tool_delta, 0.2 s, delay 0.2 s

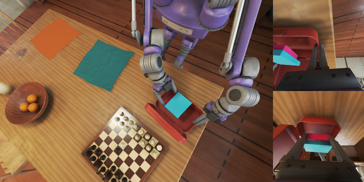R 79 647 190, 35 87 -36, 72 0 69, 76. L 196 678 77, -44 86 -26, 68 13 -72, 3. Camera 711, -13 93 35, 99 14 0

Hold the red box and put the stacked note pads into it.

R516499532500500500490 L500500500499500500497
